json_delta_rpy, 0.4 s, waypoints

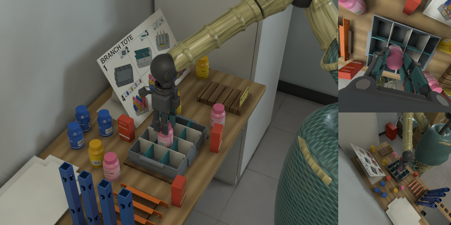R 509 320 151, 1 1 -100, 55 -83 0, 38. Base. Camera -461 813 1187, 66 -34 -67, -47 -88 -1

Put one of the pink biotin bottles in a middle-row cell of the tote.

{"arm": {"position": {"x": 0.1, "y": -1.0, "z": -47.9}, "rotation": {"roll": -0.1, "pitch": 0.2, "yaw": 0.0}, "grip": 0.43}}
